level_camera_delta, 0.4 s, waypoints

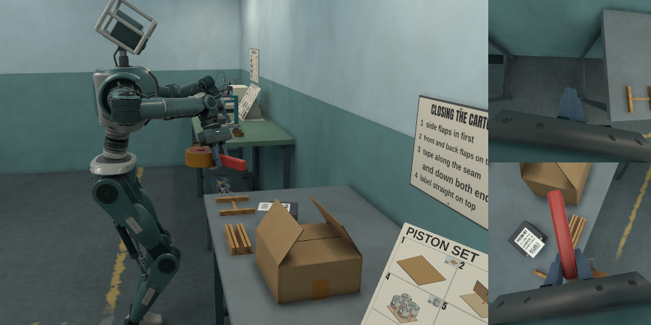R -75 405 1378, 28 91 -30, -72 -1 -69, 22. L -79 384 2052, 49 87 -2, -4 0 -100, 0. Base. Camera 667, 0 28 96, 100 1 0

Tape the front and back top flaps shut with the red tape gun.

R499499500500500501478 L499500500 B508429499
